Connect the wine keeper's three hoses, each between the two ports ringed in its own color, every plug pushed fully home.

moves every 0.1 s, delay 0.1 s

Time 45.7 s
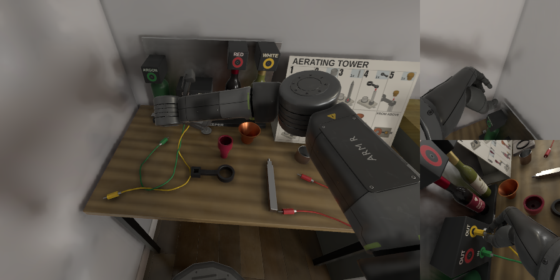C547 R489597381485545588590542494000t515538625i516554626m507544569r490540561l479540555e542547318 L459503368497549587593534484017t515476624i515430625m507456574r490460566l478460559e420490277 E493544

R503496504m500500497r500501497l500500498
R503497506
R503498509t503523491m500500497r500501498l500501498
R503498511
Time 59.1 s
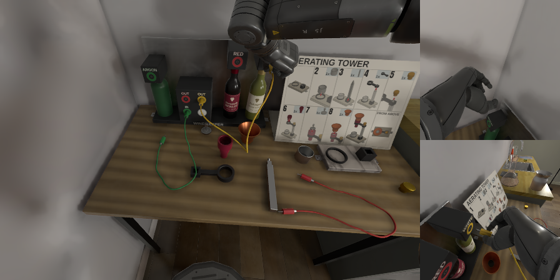C547 R543557375503582557600500494005t517533624i516560626m507545563r490543556l478542551e575506301 L459503368497549587593534484017t515476624i515430625m507456574r490460566l478460559e420490277 E493544

R499498499
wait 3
R499499503498500500500
R499500506497500500500
R500500508496500500500
R500499508497500500500
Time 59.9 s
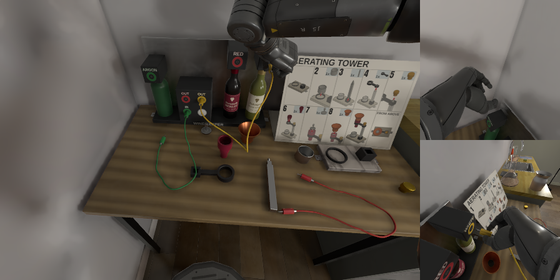C547 R543557377503583555600500494005t517533624i516560626m507545563r490543556l478542551e573507303 L459503368497549587593534484017t515476624i515430625m507456574r490460566l478460559e420490277 E493544

R500499508
R500499507
R500499505
R500498504
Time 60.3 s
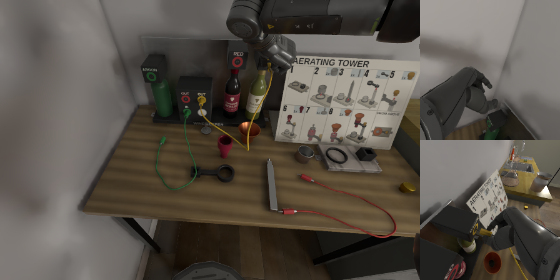C547 R543557380503585553600500494005t517533624i516560626m507545563r490543556l478542551e572508304 L459503368497549587593534484017t515476624i515430625m507456574r490460566l478460559e420490277 E493544

hold
hold
Rt501509497i502489496
Rt501511497i502487496
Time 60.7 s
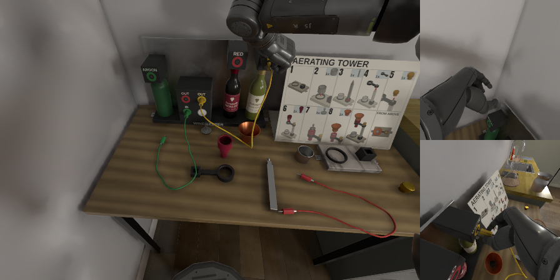C547 R543557381503585553600500494005t516533624i515560626m507545563r490543556l478542551e572508304 L459503368497549587593534484017t515476624i515430625m507456574r490460566l478460559e420490277 E493544

Rt501513496i502486495
R500499501t502517494i503482493
R500499504t503520493i504480491
R499499506
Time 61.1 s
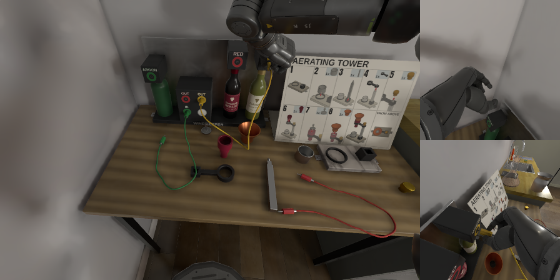C547 R543557381503585553600500494004t516534624i516559625m507545563r490543556l478542551e571508304 L459503368497549587593534484017t515476624i515430625m507456574r490460566l478460559e420490277 E493544

R499498508
R499499508
R499499507
Rt502512497i501487496
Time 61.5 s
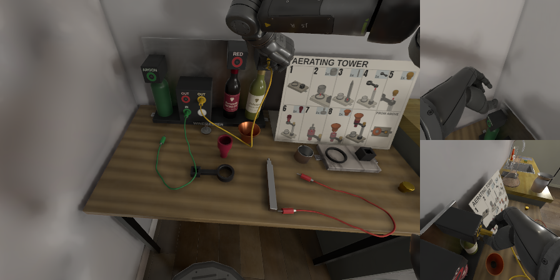C547 R543557383504585553600500493003t515534624i517560625m507545563r490543556l478542551e570509306 L459503368497549587593534484017t515476624i515430625m507456574r490460566l478460559e420490278 E493544

R499500503t501502500i500498500
R499501501503499500500t501499500i500501500
R499502498511499500500t502498500i501501500
R499502494518500499500t502497500i501501500
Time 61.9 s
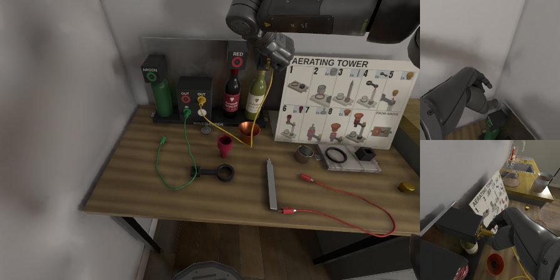C547 R543557384503584554600500494006t514533624i516562626m507545563r490543556l478542551e571509305 L459503368497549587593534484017t515476624i515430625m507456574r490460566l478460559e420490278 E493544

R499502489522500499500t501497500i500501500
R499502486522500499500
R499503484522500499500e506496496
R499504484520501499500t500499500m500499503r500499502l500499502
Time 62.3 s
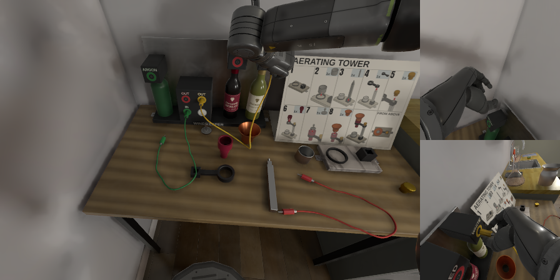C547 R543558380504565576600500494009t516530624i517563626m507545563r490543556l478542551e576508302 L459503368497549587593534484017t515476624i515430625m507456574r490460566l478460559e420490277 E493544

R499502488515500499500t500499500i499501500m500499506r500499504l501498503
R499502492509500499500t499505500i499496500m499499511r500498510l501497508
Ri499495500
R499499497502501500500i500495500
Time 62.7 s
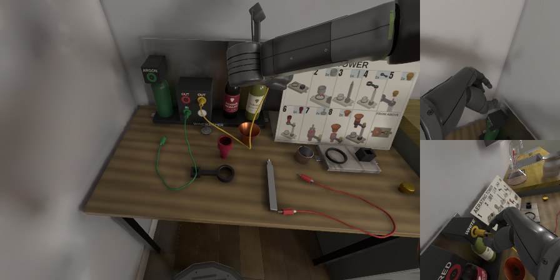C547 R543559377505551586600500494007t515531624i516562626m506544571r490541563l479539557e576508302 L459503368497549587593534484017t515476624i515430625m507456574r490460566l478460559e420491277 E493544

Rt500504500i500494500
R499499498500500500500t500504500i500494500
Rt500504500i501494500
R500499499t500501500i500496500
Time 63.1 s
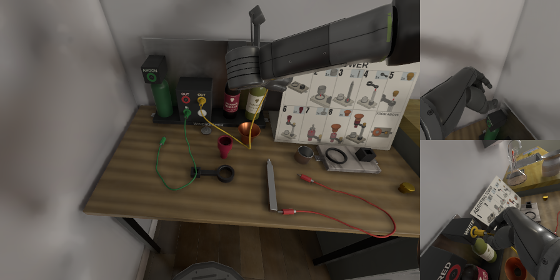C547 R543559377506550587600500493000t515536625i516556626m506544575r490541566l478539560e576508302 L459503368497549587593534484017t515476624i515430625m507456574r490460566l478460559e420490277 E493544

Rt501508498i502490497m500500499r500500499l500501499
Rt502517494i503482493m500500497r500500497l501501498
Rt503524491i505476489l501501497
Rm500500497r500500497
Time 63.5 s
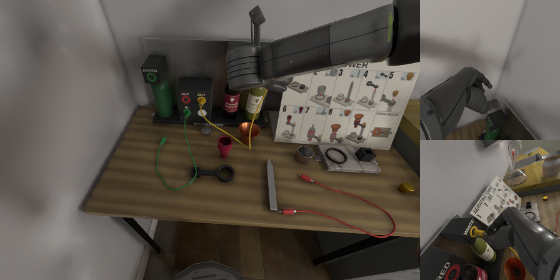C547 R543559377506550586600500493000t515536625i517552626m506544573r490541564l479539558e576508303 L459503368497549587593534484017t515476624i515430625m507456574r490460566l478460559e420491277 E493544

Rt503526491i505477490m500500497r500500497l501500498
R500498500i505476489m500500497l500500498
R502497501m500500497r500500497l500500498
R502496502
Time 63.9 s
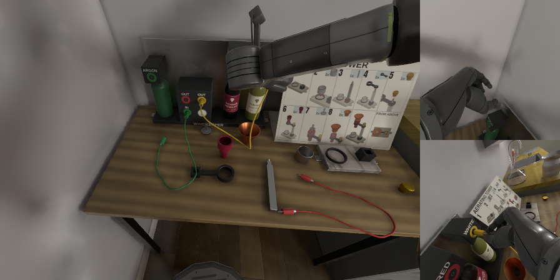C547 R543559377506550586600500493000t514538625i516554626m506544569r490540561l479540555e576508303 L459503368497549587593534484017t515476624i515430625m507456574r490460566l478460559e420491277 E493544

R502496504m501500497r500501497l500501498
R502497507
R501498509m500500497r500501497l500501498
R501499511
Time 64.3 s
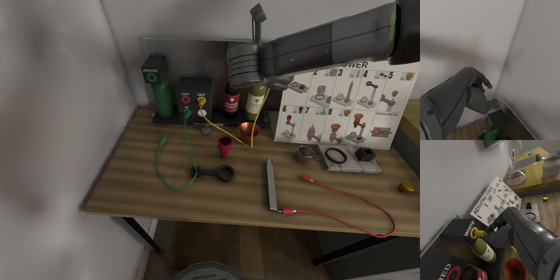C547 R543558378506550586600500493000t512538625i516554626m507544566r490541558l478541553e576508303 L459503368497549587593534484017t515476624i515430625m507456574r490460566l478460559e420491278 E493544

R500499512m500501497r500501498l500501498
R500500513
R499500513
R499501513
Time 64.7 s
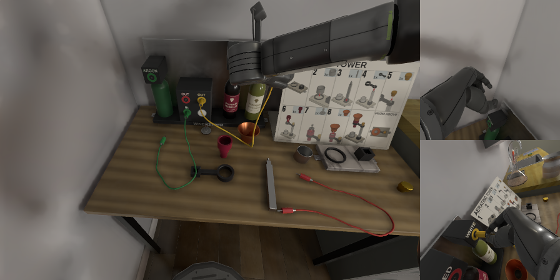C547 R544558380506551586600500493000t509539624i516553626m507545563r490542556l478542551e576508304 L459503368497549587593534484017t515476624i515430625m507456574r490460566l478460559e420491279 E493544

hold
hold
R498501513
R497501514
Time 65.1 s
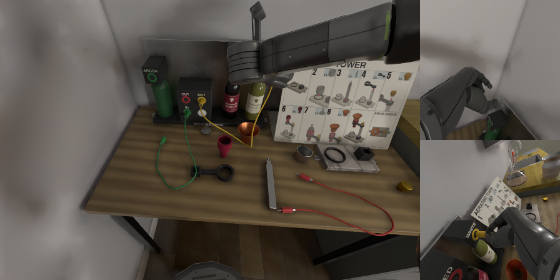C547 R544558380506551586600500493000t509539624i516553626m507545563r490542556l478542551e575508305 L459503369497549587593534484017t515476624i515430625m507456574r490460566l478460559e420491280 E493544

R497501515
R497502515
R498502513
hold
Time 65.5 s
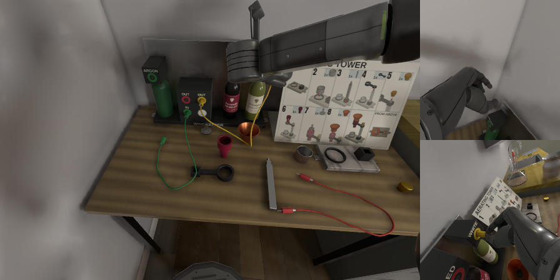C547 R543557381507550586600500492000t508538624i516552626m507545563r490542556l478542551e575509305 L459503369497549587593534484017t515476624i515430625m507456574r490460566l478460559e420491279 E493544

hold
hold
hold
hold
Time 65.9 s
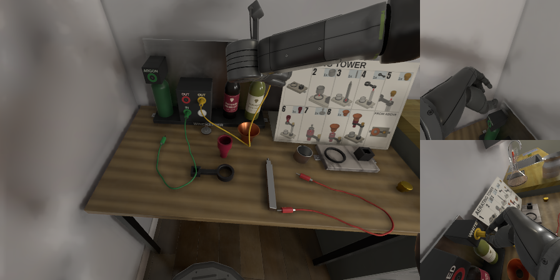C547 R543557382507550586600500492000t508538624i516552626m507545563r490542556l478542551e574509305 L459503369497549587593534484017t515476624i515430625m507456574r490460566l478460559e420491280 E493544

hold
R499503510
R499503506t508523491i504477490r500501500
R499502503t508514494i503486494m500499502r500500501l500499501
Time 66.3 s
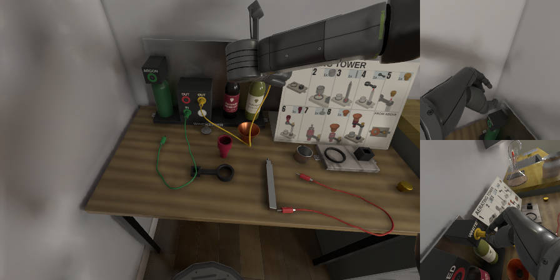C547 R543557381507550586600500492000t508538624i516552626m507545563r490542556l478542551e574509305 L459503369497549587593534484017t515476624i515430625m507456574r490460566l478460559e420491280 E493544

R499502502t507498499i500504499m500499506r500499503l500499503
R499501501t506486500i498516500m500498508r500498508l501497506
Rt505486501i498520501m500499508r500499505l501498507
R499499500t502488501i497518500m500500503l501499505
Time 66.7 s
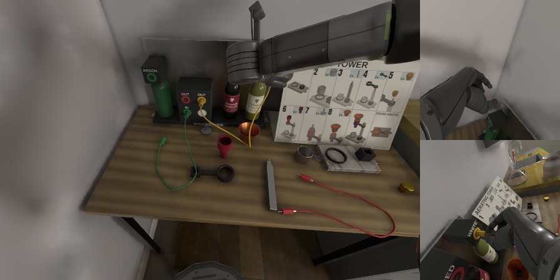C547 R543558380506550586600500493005t514531624i517558625m507543569r490541561l478539555e575508303 L459503368497549587593534484017t515476624i515430625m507456574r490460566l478460559e420491278 E493544

R500498496t500495500i498509499m500500502r500500502
R499494491t500499500i499500499m499500502l500500502
R499491487500501500500r500500502
R500491482r500500502
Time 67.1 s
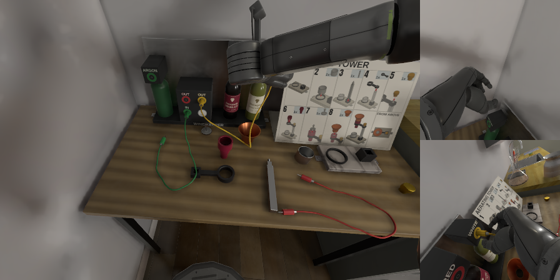C547 R543557378506550586600500493019t515524625i515572625m506543573r490541564l478539559e576507302 L459503368497549587593534484017t515476624i515430625m507456574r490460566l478460559e420490277 E493544

R501494477499499501500t500501500i500498500m500501501
R503497475496494504500 L500502497499499501500
R504499476494489507500 L501504494499497502500
R505501479493485509500 L503509488498494505500
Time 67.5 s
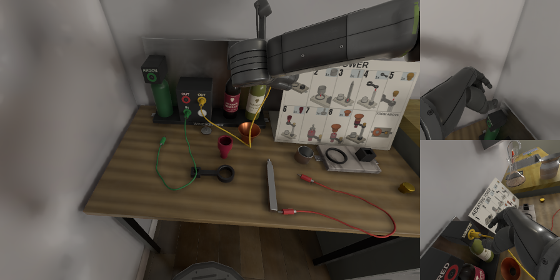C547 R543555370501553585600503497018t515524625i515570625m506543574r490541566l478539560e584505297 L459504368496550587593534484017t515476624i515430625m507456574r490460566l478460559e421490277 E493544

R506503482492483510500 L504514484497491507500
R506503485492483511500 L505521479495488508500
R505502487492483511500 L505527475493485509500
R504503488492483510500e539516474 L505533472492484510500e534496501
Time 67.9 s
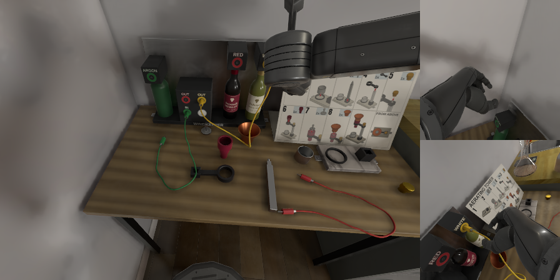C547 R544557363475559577597517518018t515524625i515570625m506543574r490541566l478539560e600510288 L460510362481553583591542494017t515476624i515430625m507456574r490460566l478460559e428490279 E493544

R504504488491482510500e537518473 L504538471492483510500e539495499
R504505488491482510500 L503543470493484509500e539498500
R505505487492482510500 L503547471492485508500e540502502
R504506488492482510500 L501551474492487506500e538505503
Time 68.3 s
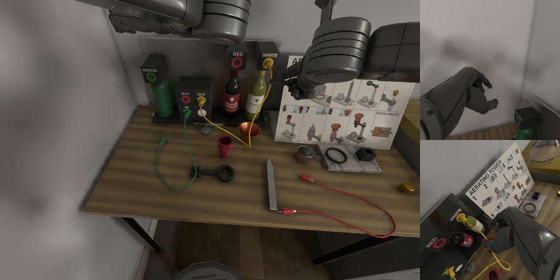C547 R545559359451562561587533536018t515524625i515570625m506543574r490541566l478539560e613517278 L461526350458556571584553508017t515476624i515430625m507456574r490460566l478460559e442489279 E493544

R504506488492483510500 L499552479492488504500e535509506
R504506488492482509500 L497555484493490502500e526516513
R504508487493482509500 L495557489493492500500
R505509488493482509500 L493557497494495498500
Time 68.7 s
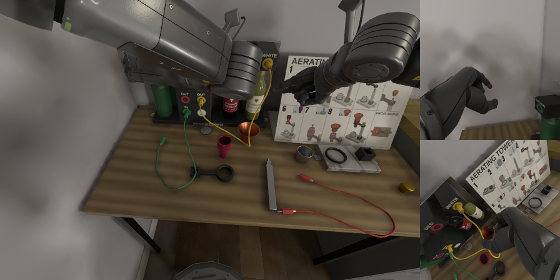C547 R546562353431560541571548551018t515524625i515570625m506543574r490541566l478539560e621527270 L460547343445560558579559514017t515476624i515430625m507456574r490460566l478460559e452494283 E493544

R505510487493482509500 L492557504495498495500e495534529
R504510487493481508500 L490555511496500493500e483539532
R504511486493481508500 L489553516496501491500e473543532
R504512485493480508500 L487552521497503489500e466545529
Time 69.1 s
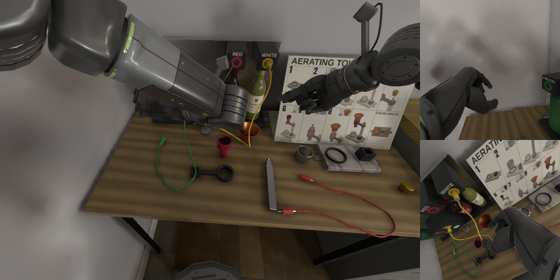C547 R547566348417553517551560561018t515524625i515570625m506543574r490541566l478539560e626535264 L457569344447567553582555513017t515476624i515430625m507456574r490460566l478460559e447508295 E493544

R504513485494481508500 L486552523497505486500e460548525
R504512486495482507500 L486550522498507484500e461540517
R504511486496485506500 L486549521499509483500e462535511
R503508489497489504500 L488545519500510482500
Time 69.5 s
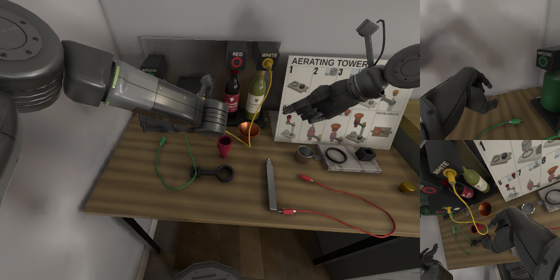C547 R549570341411545492529570565018t515524625i515570625m506543574r490541566l478539560e628540262 L453589353464577552592540505017t515476624i515430625m507456574r490460566l478460559e433524302 E493544

R502505492498493502500 L489544516501510482500
R500502496499496501500 L490539513501510482500e465522499
R499500497500498500500 L491537511501510483500e460528497
L492531509501510484500
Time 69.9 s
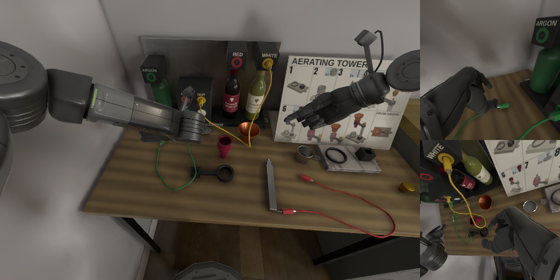C547 R550573339411541483521572566018t515524625i515570625m506543574r490541566l478539560e628541262 L450606360489582556598517493017t515476624i515430625m507456574r490460566l478460559e419534302 E493544

L494525505501508487500
L496516503501506490500
R500499499 L498510500500504494500
L499505500500502497500
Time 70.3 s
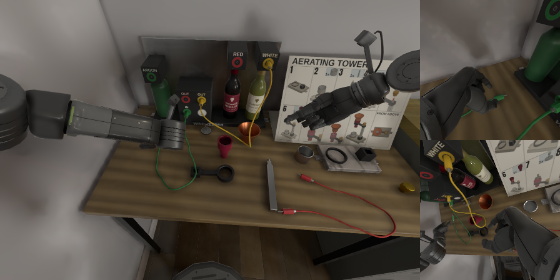C547 R550573339411542483521572566018t515524625i515570625m506543574r490541566l478539560e628541261 L450615362508582557599501484017t515476624i515430625m507456574r490460566l478460559e411539301 E493544

L499501499
hold
hold
hold
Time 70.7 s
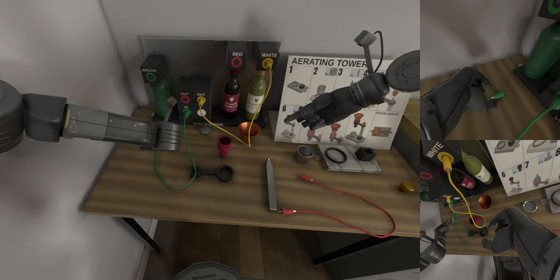C547 R550573339411542483521572566018t515524625i515570625m506543574r490541566l478539560e627541262 L449617362510582556598500482017t515476624i515430625m507456574r490460566l478460559e410539300 E493544

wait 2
R497498499
hold
R497499498
R498499498
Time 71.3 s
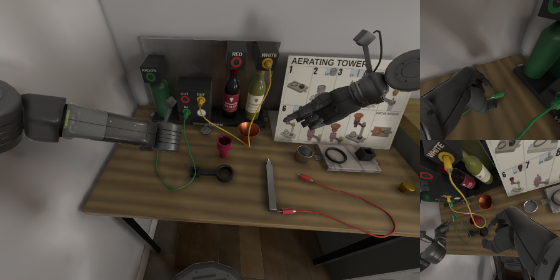C547 R549573339411542483521572566018t515524625i515570625m506543574r490541566l478539560e627540262 L449617362510582556598500482017t515476624i515430625m507456574r490460566l478460559e410539300 E493544

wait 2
Le505494501
Le514482502
Le524471503
Le529468502
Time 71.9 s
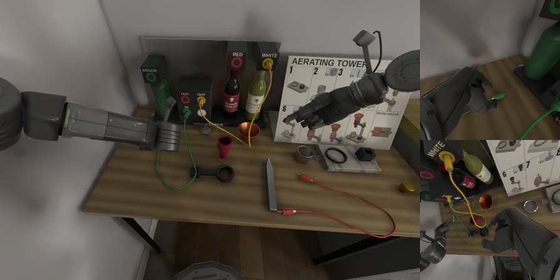C547 R550573339411542483521572566018t515524625i515570625m506543574r490541566l478539560e628541262 L449617362510582557598500482017t515476624i515430625m507456574r490460566l478460559e415534301 E493544

Le530468500
Le533470499
Le530478499
hold
